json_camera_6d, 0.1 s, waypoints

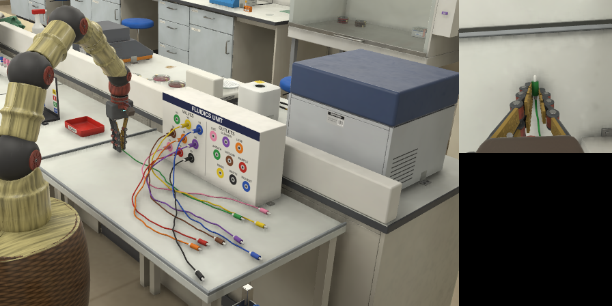R -414 -30 2187, -7 90 43, 75 -24 62, 12. Base. Camera 889, 4 -92 -39
{"arm": {"position": [-0.414, -0.030, 2.187], "rotation": [-0.659, -0.367, 0.657, 0.749, -0.237, 0.619], "gripper": 0.012}, "base": [0.000, 0.000, 0.000]}

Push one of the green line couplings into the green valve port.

{"arm": {"position": [-0.424, -0.063, 2.128], "rotation": [-0.492, -0.409, 0.769, 0.868, -0.170, 0.466], "gripper": 0.000}, "base": [0.000, 0.001, 0.000]}
